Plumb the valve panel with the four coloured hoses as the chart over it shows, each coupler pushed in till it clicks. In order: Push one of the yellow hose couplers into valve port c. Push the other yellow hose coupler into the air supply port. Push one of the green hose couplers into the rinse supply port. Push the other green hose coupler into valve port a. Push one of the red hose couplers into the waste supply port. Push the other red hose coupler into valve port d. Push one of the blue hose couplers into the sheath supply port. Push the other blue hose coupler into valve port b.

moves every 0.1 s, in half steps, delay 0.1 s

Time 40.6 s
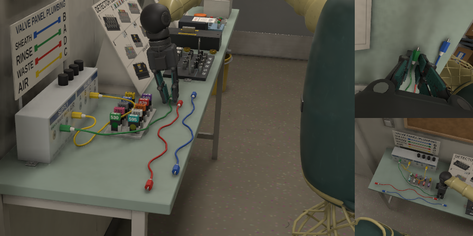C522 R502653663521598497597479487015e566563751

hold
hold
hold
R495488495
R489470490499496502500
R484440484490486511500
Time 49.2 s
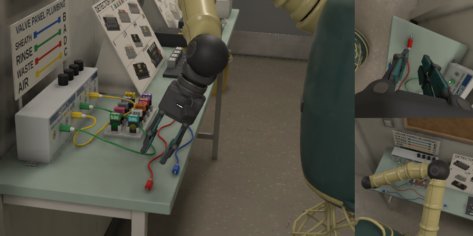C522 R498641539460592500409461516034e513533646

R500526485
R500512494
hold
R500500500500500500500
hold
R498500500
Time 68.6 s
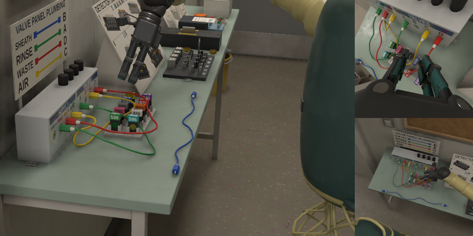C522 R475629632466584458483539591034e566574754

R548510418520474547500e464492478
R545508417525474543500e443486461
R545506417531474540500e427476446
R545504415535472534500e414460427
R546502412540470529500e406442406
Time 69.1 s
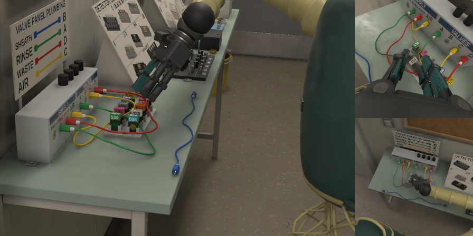C522 R488632610443573463450505587034e554570745

R546500412544470520500e404432388
R546498412546472511500e405434375
R544496413546472501500e417424364
R545496415546472495500e435410353
R544498411547470488500e447412346
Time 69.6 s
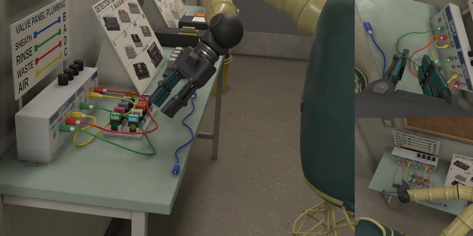C522 R500632587440576477431465563034e529553715

R543504407548470484500e454426340
R537522408544470479500e454454342
R531542410540470478500e454484349
R521554427532474480500e456510375
R512558448524480482500
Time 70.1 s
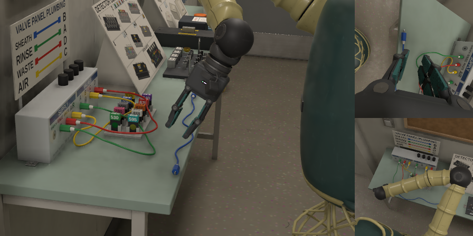C522 R511636562456590497412458523034e515537673

R502546468514490488500
R500530484
R500514494500498500500
hold
hold
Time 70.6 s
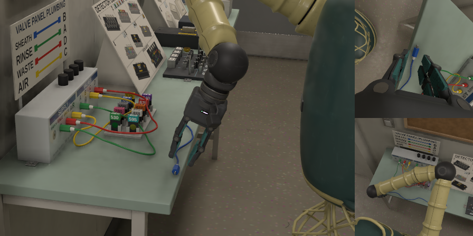C522 R512647554464593504407464510034e509541658

R496508501498502500497
R492518502498502500493
R490522500
R492520500500500500497
R494516500
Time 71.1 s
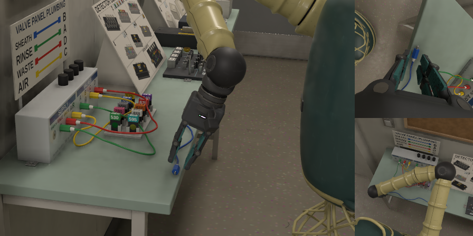C522 R511650554464593504407464511027e508543658

R496512501500500500497
R498510500
R498506500
hold
hold
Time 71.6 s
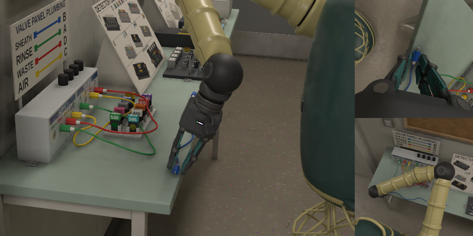C522 R510653554464593504407464511021e507545657

hold
R496502501498500500479
hold
hold
hold
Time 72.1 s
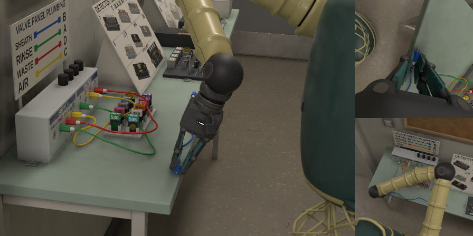C522 R510654554465594503407465512014e507546658

hold
hold
R492484500499500502500
R490468500495504503500e508490523
R491452504482512509500e514488548
R487442507467522516500e519488567
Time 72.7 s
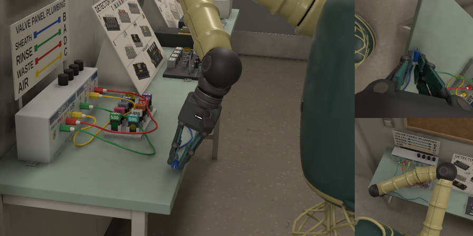C522 R509649554464593500408464516013e508545660

R480440509455526519500e520498581
R473446507449528519500e516516587
R463458507448530515500e510540588
R456466507447530511500e505560585
R449476509446530505500e502580590
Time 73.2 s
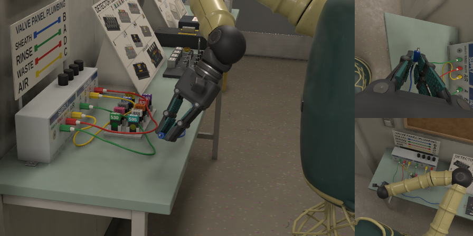C522 R502635556447581475423466554013e512547681

R440486509446530497500e501592588
R434496508448530488500e503600580
R434504508450530480500e507598568
R434506506455530470500e508586556
R432504507462530462500e508566539
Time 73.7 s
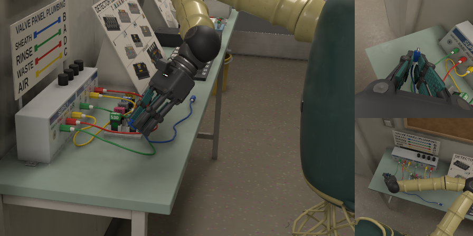C522 R485632559444570455442506581013e513570702

R434502506470528456500e505548528
R436502508477526450500e501532512
R436504508484526446500e495520497
R434506506488526445500e487520483
R434512506495526446500e481522472
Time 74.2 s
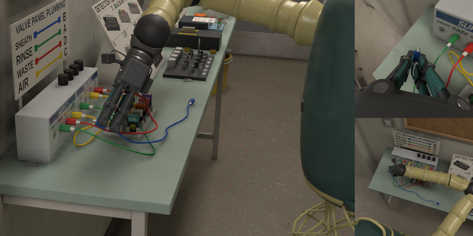C522 R467633561465580451477544587013e514582707

R434516506498524449500
R441522504501520456500
R451522504502516467500
R466518502503512481500
R478514501502506491500
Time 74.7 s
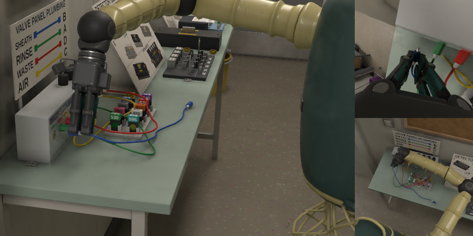C522 R451638563491588454513547587013e509588699

R490508500
R496504501
hold
hold
hold
hold
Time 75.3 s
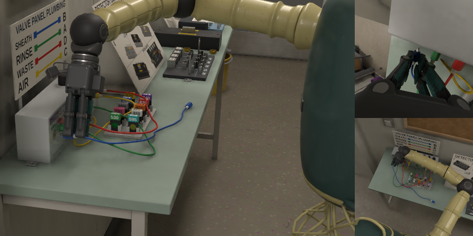C522 R449640563492589455515546588013e507589697

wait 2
R498498499
R494496500
R489496499
R489498499
R490500500
R488500501
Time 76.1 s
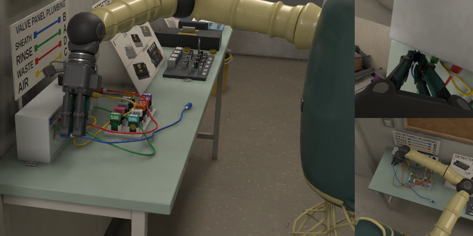C522 R447639563492589455515546588013e507589696

R488500501
R488500501
R482500502
R478500503
R476500502
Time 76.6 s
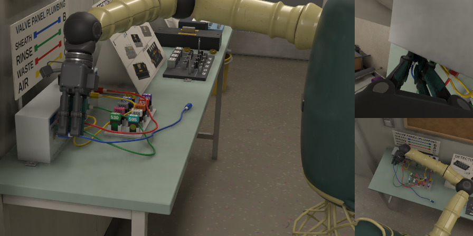C522 R446639563494589455515546588013e507589695

R474500502
hold
R496502499499502504500
hold
R496500501500500502500
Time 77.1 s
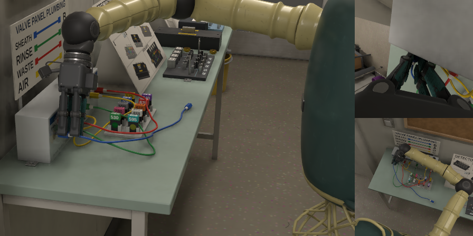C522 R446639563494589455516546588013e507589695

R496498501
hold
hold
hold
R498498500500502506500
R500496500498504509500
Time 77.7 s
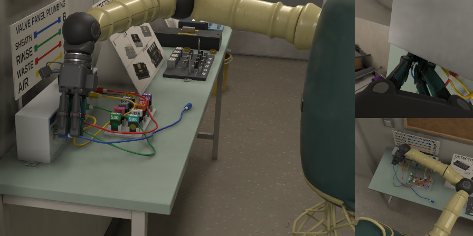C522 R446639563494589455515546588013e506589695

R504496501
R510498500
R514500497
R514500497
hold
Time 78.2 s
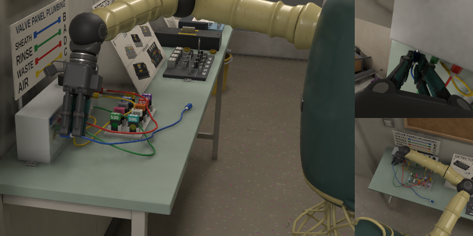C522 R448639563490588454515547587013e507588697

hold
R500500500
hold
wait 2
R502500500
hold
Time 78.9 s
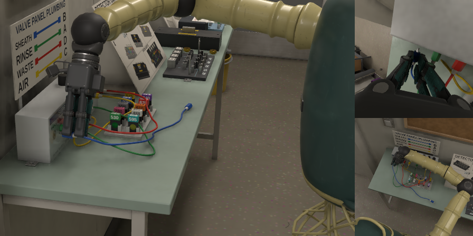C522 R449639563490588454515547587013e508588697

hold
hold
R498500500
R494502500
R490502500
R490502500
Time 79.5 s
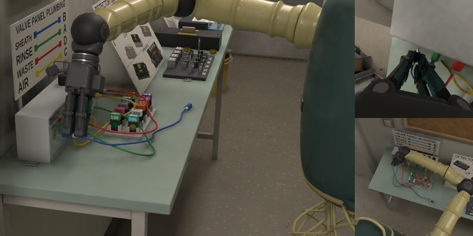C522 R448639563490588454515547587013e508588697

R490500500
R490500500
R488500501
R488500501
R482500502
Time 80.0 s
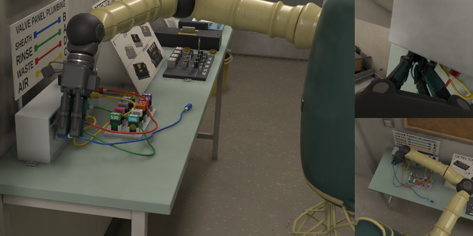C522 R446640563491588454515547587013e507589696

R478500503
R476500504
R474500502
R496504499500500500500
R496502499501502504500
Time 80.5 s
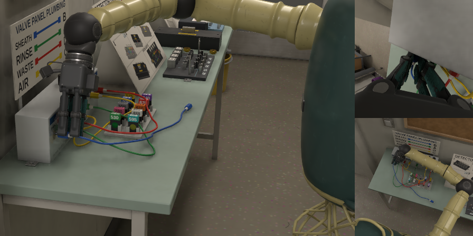C522 R446639563493589454515546587013e507589695

hold
hold
hold
hold
hold
